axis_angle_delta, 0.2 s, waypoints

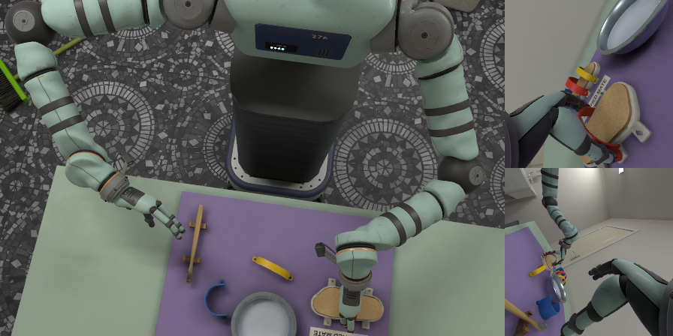R 508 -225 161, 50 50 -71, 16 75 64, 81, tips 13 -11 103, 18 89 104, 4 90 106. L 603 191 43, 1 26 -96, -100 2 0, 75, tips 13 5 104, 18 -83 105, 3 -81 105. Base. Camera 642 -23 1170, -27 -4 -96, -15 99 0

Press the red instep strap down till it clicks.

right position: 0.0 0.1 0.0; rotation: 0.80 0.16 0.58 0.1; thumb: 0.0 0.0 0.1; index: 0.0 0.0 0.0; middle: 0.0 0.0 0.0
left position: 0.0 0.0 0.0; gripper: 5.7; thumb: 0.0 -2.2 0.1; index: 0.0 1.3 0.1; middle: 0.0 0.4 0.0
base: 0.1 0.0 0.1
